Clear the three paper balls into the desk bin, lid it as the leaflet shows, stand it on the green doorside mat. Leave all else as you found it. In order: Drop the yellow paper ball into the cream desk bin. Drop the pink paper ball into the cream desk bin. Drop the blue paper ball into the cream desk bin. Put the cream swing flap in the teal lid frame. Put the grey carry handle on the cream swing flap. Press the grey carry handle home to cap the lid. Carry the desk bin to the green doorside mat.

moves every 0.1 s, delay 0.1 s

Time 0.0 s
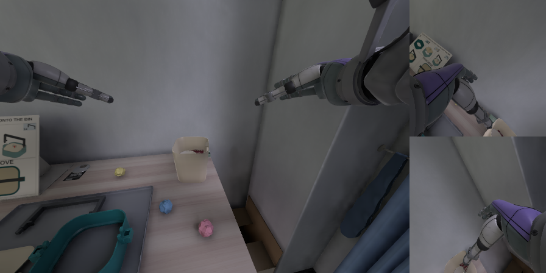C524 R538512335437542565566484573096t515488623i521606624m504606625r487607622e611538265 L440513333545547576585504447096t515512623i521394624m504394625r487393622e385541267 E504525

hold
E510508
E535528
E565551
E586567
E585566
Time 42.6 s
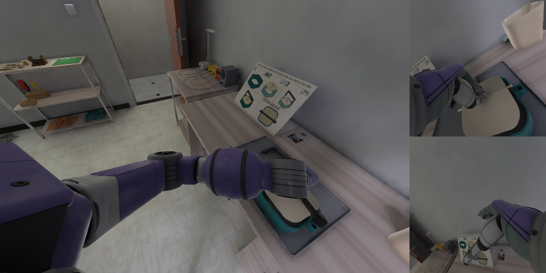C543 R582486320470542585591484539096t515488623i521606624m504606625r487607622e613523231 L574611301514599508414516452001t515465624i524450626m506447625r490458556e475585306 E528544

hold
hold
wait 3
L501507500498499501500t503485495r500499500
L501513501497499501500
L501513501497499501500
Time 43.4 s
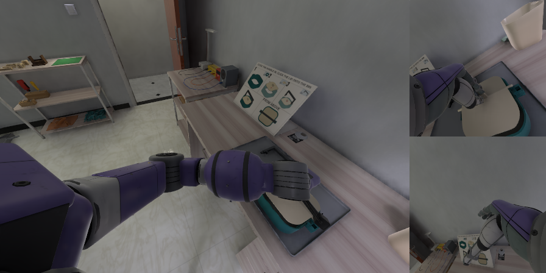C543 R582486319470542585591484539096t515488623i521606624m504606625r487607622e613523231 L574614301513599505414514451001t515465624i524450626m506447625r490457556e475586305 E528544

L501509501
L501508500
L500507499
L500504499
hold
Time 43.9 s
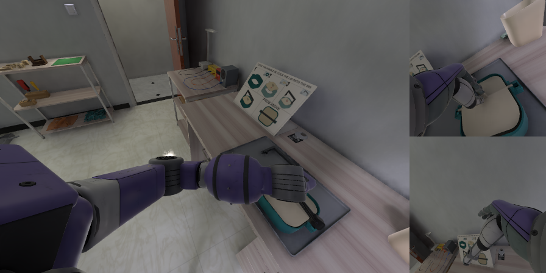C543 R582486319470542585591484539096t515488623i521606624m504606625r487607622e613523230 L574618301512599504414513450001t515465624i524450626m506447625r490457556e475587304 E528544

hold
hold
hold
hold
hold
L499500501
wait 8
L500501500t502492498i499504499m500503499
Lt501500500i500501500m500501500
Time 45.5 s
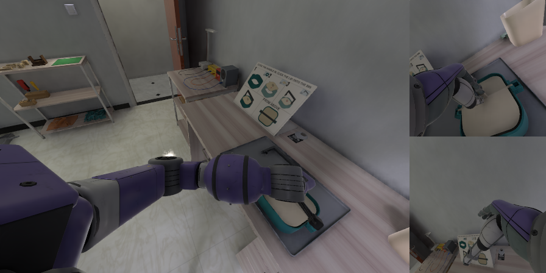C543 R582486319470542585591484539096t515488623i521606624m504606625r487607622e613523230 L574618302512599504414513450001t515465624i524449626m506447625r490457556e475588304 E528544

Lt500501500i500499500m500499500
Lt500501500i500498501m500498500
Lt500501499i500497500m500497499
L500500500t500502500i499497500m500497500
Lt500504500i500491500m500494500r500502504
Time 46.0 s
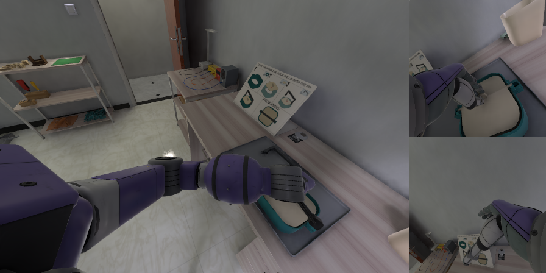C543 R582486320470542585591484539096t515488623i521606624m504606625r487607622e613523230 L574618302512599504414513450006t515467624i524448626m506445625r490457556e475588304 E528544

Lt500504500i501487500r500501505
Lt500502500i501489500r500501505
Lt500499500i500497499r500501505
Lt500496500r500501505
Lr500501504
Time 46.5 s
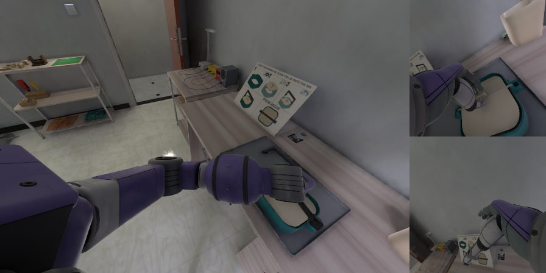C543 R582486319470542585591484539096t515488623i521606624m504606625r487607622e613523230 L574618302512599504414513450017t515470624i524438626m506439625r490459563e475588304 E528544

hold
hold
Li500501500
hold
hold
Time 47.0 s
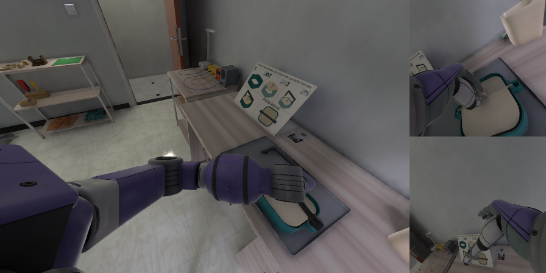C543 R582486319470542585591484539096t515488623i521606624m504606625r487607622e613523230 L574618302512599504414513450013t515467624i524439625m506439625r490460566e475588304 E528544

hold
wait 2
Rr500499500
Ri501500500m501500500r500480501
Ri502500500m502500500r501448487
Ri502500500r502438457
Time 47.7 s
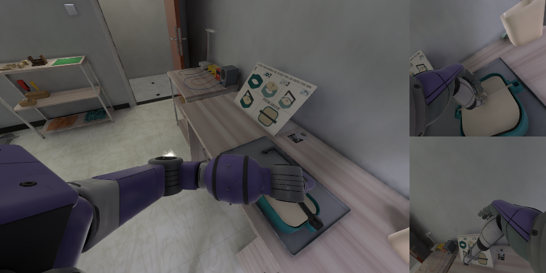C543 R582486319470542585591484539096t515488623i522605624m505606625r487593623e613523230 L574618302512599504414513450013t515467624i524439625m506439625r490460566e475588304 E528544

Rr502459447
hold
Rr501498487
Rr500500495
Rt500503501i500494501m500497500 L500498500
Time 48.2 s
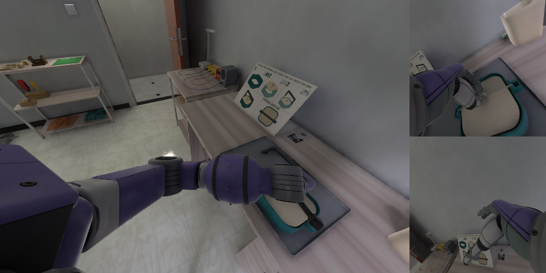C543 R582486319470542585591484539096t515488623i523606624m506606625r490539569e613523230 L574618302512599504414513450013t515467624i524439625m506439625r490460566e475588304 E528544

Rt500508501i500489501m500492500 L499489501
Rt500512501i501486501m500488500 L495479502500499500500
Rt500512500i501488500m500488500 L481480508500495500500e487494509
Rt500511500i500489500m500488500 L465488515500492500500e472497510
Rt500512500i500489500m500488500 L455494520500491500500
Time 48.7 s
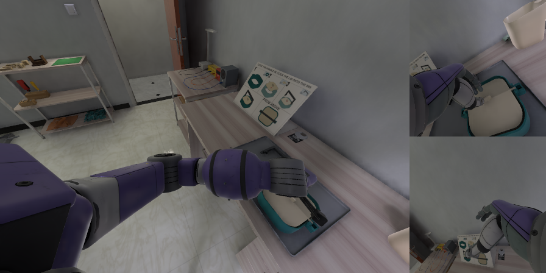C543 R582486320470542586591484540074t515501624i524588626m506593625r490540566e613523230 L569611304512599505417513446013t515467624i524439625m506439625r490460566e469586308 E528544

Rt500514500i500488500m501488500 L453499520500490500500
Rt500512500i500489500m501488500 L453501519500490500500
Rt500510500i500495500m500489500 L454501519500490501500
Rt500502500i500497500m500495500 L463500516500492501500e467495502
Rt500502500m500497500 L474500511500494500500e476494502
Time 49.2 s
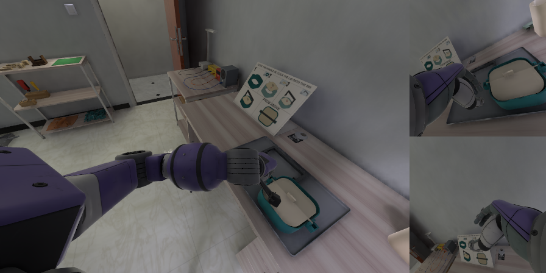C543 R582486320470542585590484540040t515519624i524574626m506574625r490540566e613523230 L544610315512599507428513432013t515467624i524439625m506439625r490460566e448586309 E528544

Rt500502500i500497500m500498500 L486501505
Rt501513498i499492499m500493498r500501498
Rt500502500i500499500m500499500r501500500 L500500500500500501500
Ri500502500m500502500
Rr500500501
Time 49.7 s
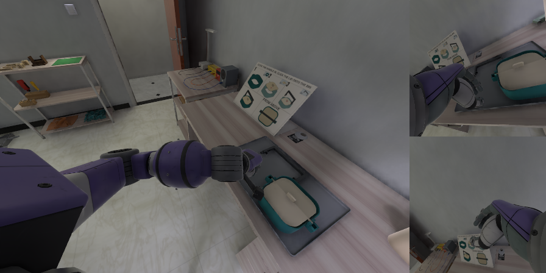C543 R582486320470542585591484539029t516525624i523569625m506570625r490540566e613523230 L539610317511599508430513429013t515467624i524439625m506439625r490460566e444585309 E528544

hold
R499501501
R496503502499498502500
R493506504498496505500
R489510506498493507500
